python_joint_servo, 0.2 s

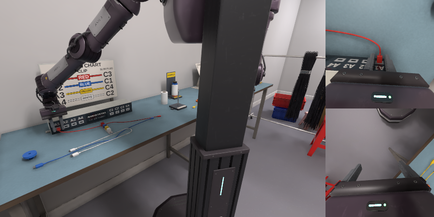R joints -6 -5 36 99 -3 -91 -9, 348 -422 895, 0 0 -100, 42 91 0, 110. L joints 20 42 39 17 -31 -57 2, 326 680 817, 0 0 -100, -48 88 0, 29. Torso joints 916. Base. Camera -533 278 1230, 91 -18 -37, -20 -98 -1
right.servo_j([-0.105, -0.082, 0.636, 1.726, -0.060, -1.594, -0.150])
right.gripper.move(0.110)
left.servo_j([0.348, 0.733, 0.678, 0.302, -0.538, -0.992, 0.035])
left.gripper.move(0.029)
torso.move(0.916)
base.move(0.000, 0.000, 0.000)

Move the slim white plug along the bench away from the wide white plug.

left.servo_j([0.292, 0.721, 0.703, 0.410, -0.633, -1.039, 0.133])
